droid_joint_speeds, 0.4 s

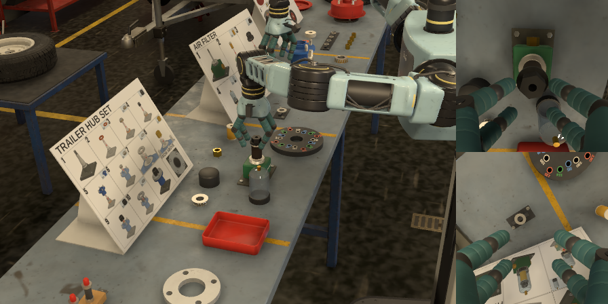R joints 129 71 -122 101 102 -93 -19, 453 -378 219, 0 0 -100, 69 72 0, 46, tips 19 -31 131, 19 31 131, -19 31 131, -19 -31 131. L joints 99 12 -104 79 -79 79 -125, 494 1 125, 0 0 -100, -98 19 0, 34, tips 18 25 131, 19 -25 131, -19 -25 131, -19 25 131. Torso joints 724. Base. Camera 340 1418 904, 14 -86 -50, -99 -14 -4

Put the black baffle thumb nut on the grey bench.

[0.00, 0.00, 0.00, 0.00, 0.00, 0.00, 0.00, 0.59, 0.000, 0.000, 0.000, 0.000, 0.000, 0.000, 0.000, 0.000, 0.000, 0.000, 0.000, 0.000, -0.01, 0.00, 0.01, -0.01, -0.01, 0.01, -0.12, 0.96, 0.000, -0.041, -0.015, 0.000, 0.059, -0.027, 0.000, 0.058, -0.025, 0.000, -0.060, -0.027, 0.000, 0.000, 0.000, 0.000]
